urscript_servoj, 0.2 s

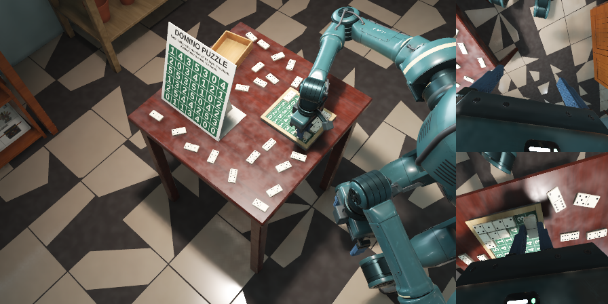R joints 60 65 -67 124 -103 93 -71, 366 -261 772, 1 0 -100, 79 61 1, 23. L joints 90 35 -65 110 -81 113 -103, 395 131 960, 0 0 -100, 0 100 0, 110. Torso joints 261. Base. Camera 690 407 1879, -6 -50 -86, -98 18 -4
servoj([1.0404, 1.1267, -1.1652, 2.1668, -1.8004, 1.6216, -1.2351]) # right
rq_move(202) # right
servoj([1.5789, 0.6185, -1.1402, 1.9216, -1.4051, 1.9752, -1.8025]) # left
rq_move(0) # left
set_torso([0.261])
set_base([0.000, 0.000, 0.0000])

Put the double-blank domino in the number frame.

servoj([1.0380, 1.1190, -1.1700, 2.1607, -1.8058, 1.6252, -1.2318]) # right
rq_move(225) # right
set_base([0.000, 0.000, -0.0001])
